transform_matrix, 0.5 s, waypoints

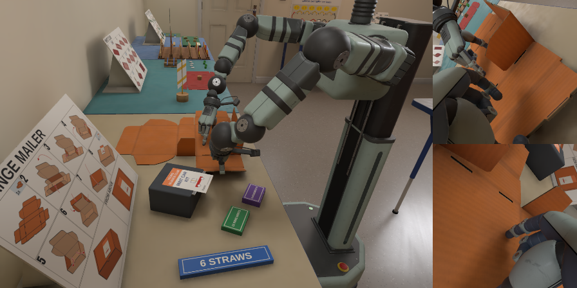R 527 8 811, 1 2 -100, 44 90 2, 60, tips 12 -12 102, 13 85 105, 5 37 62, -8 34 55. L 506 228 836, 1 -11 -99, 1 99 -11, 32, tips 13 -8 92, 13 -69 92, 6 -37 62, -9 -34 55. Base. Camera 609 929 1318, -10 -86 -50, -99 10 4
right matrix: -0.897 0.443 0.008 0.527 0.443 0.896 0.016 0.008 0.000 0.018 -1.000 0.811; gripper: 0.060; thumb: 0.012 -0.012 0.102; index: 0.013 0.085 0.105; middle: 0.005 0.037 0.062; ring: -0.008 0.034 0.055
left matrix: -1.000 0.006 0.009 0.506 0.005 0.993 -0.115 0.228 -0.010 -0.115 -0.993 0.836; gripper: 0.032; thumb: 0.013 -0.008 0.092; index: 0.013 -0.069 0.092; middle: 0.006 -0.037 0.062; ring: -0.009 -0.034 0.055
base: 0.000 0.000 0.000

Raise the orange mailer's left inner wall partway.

right matrix: -0.898 0.441 -0.001 0.525 0.441 0.898 0.007 0.004 0.004 0.006 -1.000 0.798; gripper: 0.045; thumb: 0.011 -0.006 0.103; index: 0.013 0.075 0.107; middle: 0.005 0.037 0.061
left matrix: -1.000 0.014 0.007 0.506 0.013 0.992 -0.123 0.209 -0.009 -0.123 -0.992 0.853; gripper: 0.026; thumb: 0.013 -0.014 0.089; index: 0.013 -0.068 0.092
